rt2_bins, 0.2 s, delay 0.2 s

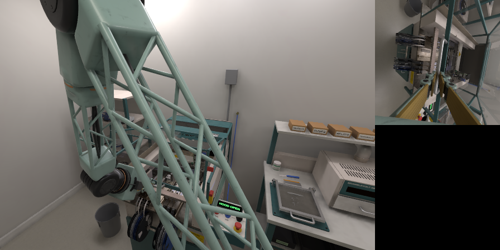R 684 -53 325, 41 -59 -69, 37 -59 72, 11. Base. Head -35 22. Camera 55 157 905, 76 -53 -38, -57 -82 0

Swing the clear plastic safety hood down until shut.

0 132 122 92 124 125 127 255 128 128 128 128 128
